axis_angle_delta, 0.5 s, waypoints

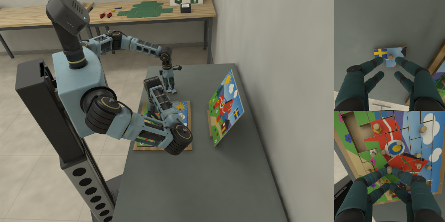R 318 -9 70, 0 -1 -100, 75 -67 1, 6, tips 19 -11 130, 19 11 131, -19 5 129, -19 -6 129. L 513 269 44, 0 0 -100, -21 -98 0, 24, tips 19 20 131, 19 -20 131, -19 -19 131, -19 19 131. Base. Camera 68 -788 855, 27 69 -67, 90 -43 -8

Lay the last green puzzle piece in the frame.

right position: -0.8 11.4 -1.6; rotation: 0.01 -0.01 -1.00 26.6; gripper: 0.0; thumb: 0.0 1.1 -0.5; index: 0.0 -1.8 -0.8; middle: 0.0 -1.0 -0.5; ring: 0.0 1.0 -0.5
left position: 0.0 0.0 0.0; rotation: 0.10 0.07 -0.99 0.2; gripper: 2.5; thumb: 0.0 0.0 -0.1; index: 0.0 -0.1 0.0; middle: 0.0 0.1 0.0; ring: 0.0 -0.1 0.0
base: 0.0 0.0 0.0
